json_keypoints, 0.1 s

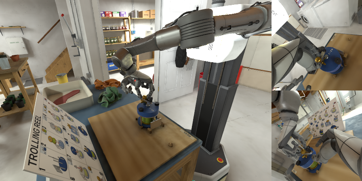R 557 -86 163, -22 91 -34, 97 23 0, 19, tips 15 26 134, 17 76 136, 7 47 80, -11 44 72. L 543 12 167, 0 0 -100, 92 -39 0, 22, tips 15 -31 134, 26 -69 136, 7 -70 136, -11 -45 62. Base. Camera 852 558 498, -39 -82 -43, -89 44 -4
{"right": {"points": [583.2, -195.3, 204.4, 538.2, -90.2, 163.3, 576.5, -81.1, 163.3], "thumb": [14.5, 25.9, 133.7], "index": [16.7, 76.3, 135.6], "middle": [6.7, 46.6, 80.2], "ring": [-10.8, 43.7, 71.7]}, "left": {"points": [543.7, 11.1, 287.5, 562.7, 3.4, 167.4, 524.0, 19.9, 167.6], "thumb": [15.4, -31.4, 134.2], "index": [26.0, -69.1, 135.8], "middle": [7.3, -70.5, 135.6], "ring": [-10.6, -45.2, 62.2]}, "base": [0.0, 0.0, 0.000]}

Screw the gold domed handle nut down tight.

{"right": {"points": [582.7, -192.2, 203.9, 539.2, -86.4, 162.7, 577.3, -77.9, 162.8], "thumb": [14.8, 25.8, 133.8], "index": [16.6, 75.3, 134.8], "middle": [6.6, 46.8, 80.4], "ring": [-10.8, 44.0, 71.0]}, "left": {"points": [543.4, 11.7, 287.2, 567.0, 11.9, 167.1, 518.8, 12.8, 167.3], "thumb": [14.5, -28.0, 134.2], "index": [26.4, -72.4, 135.8], "middle": [6.8, -73.5, 135.6], "ring": [-10.6, -45.5, 62.0]}}
